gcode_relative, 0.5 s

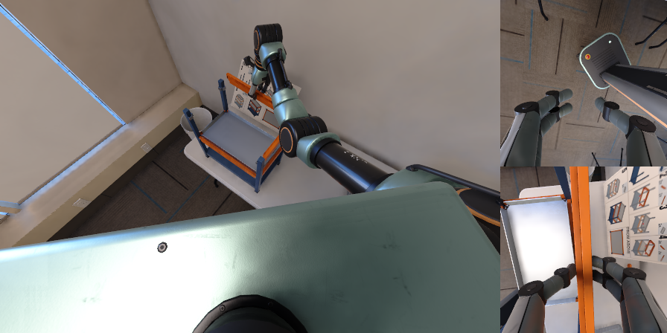R 680 -127 405, 15 7 -99, 66 -75 5, 15, tips 0 -16 144, 12 16 146, -12 16 146. L 124 243 208, -3 -7 -100, -59 -81 8, 32, tips 0 25 145, 12 -24 147, -12 -24 146. Base. Camera 112 -8 929, 41 -6 -91, -15 -99 0

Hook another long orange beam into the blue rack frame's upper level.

T1 G91 G1 X-17.5 Y9.8 Z-8.6 A0.0 B0.0 C1.0 S0.4
T2 G91 G1 X0.0 Y0.0 Z0.0 A0.0 B0.0 C0.0 S32.1
